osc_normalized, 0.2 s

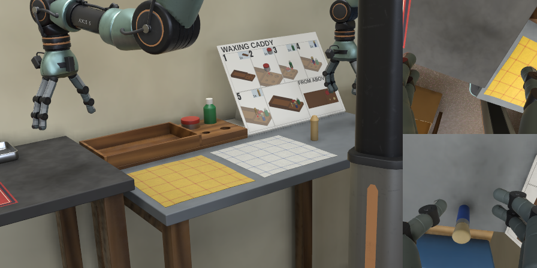R 234 -576 127, 0 1 -100, 99 -17 0, 57, tips 0 -38 145, 12 37 147, -12 36 146. L 545 236 206, 0 0 -100, 0 -100 0, 126, tips 0 75 145, 12 -74 147, -12 -74 147. Base. Camera -446 1022 510, 59 -76 -29, -80 -60 -5

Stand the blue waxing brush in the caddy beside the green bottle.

[-0.019, -0.060, -0.014, 0.011, -0.014, 0.028, 0.07, 0.000, 0.000, 0.000, 0.000, 0.000, 0.000, 0.000, 0.000, 0.000, 0.002, -0.005, 0.000, 0.000, 0.000, 0.000, -1.00, 0.000, 0.000, 0.000, 0.000, 0.000, 0.000, 0.000, 0.000, 0.000, 0.000, 0.000, 0.000]
